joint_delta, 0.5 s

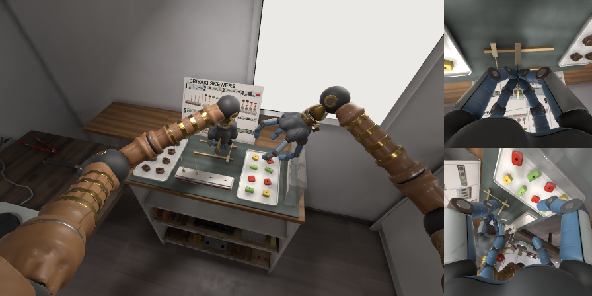R joints 47 62 -71 101 83 -85 -114, 718 -111 191, 9 54 -84, -95 29 9, 112, tips 0 -66 179, 66 0 179, 0 66 178, -66 0 178. L joints 27 63 -76 92 39 -100 5, 806 106 107, 35 17 -92, -63 77 -10, 7, tips 0 14 179, 14 0 179, 1 -13 179, -14 0 179. Torso joints 352. Base. Head 7 45. Camera 120 9 759, 70 9 -71, 12 -99 0

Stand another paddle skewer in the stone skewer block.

R499500500499500500500501t500500500i500500500m500500500r500500500 L598463388730289498641493t500498499i497501499m499503499r502498499 B500500500
